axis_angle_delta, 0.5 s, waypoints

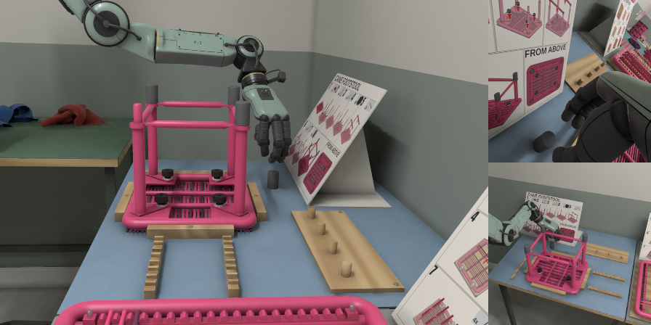R 717 25 90, -1 0 -100, 39 -92 0, 40, tips 19 26 148, 31 86 150, 8 86 150, -13 49 80. Base. Camera 633 -1097 372, 2 96 -27, 100 -1 3

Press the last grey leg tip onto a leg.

position: 0.0 -0.1 -1.2; rotation: 0.36 -0.92 0.14 0.3; gripper: 4.0; thumb: 0.0 0.0 0.0; index: 0.0 0.0 0.0; middle: 0.0 0.0 0.0; ring: 0.0 0.0 0.0
base: 0.0 0.0 0.0
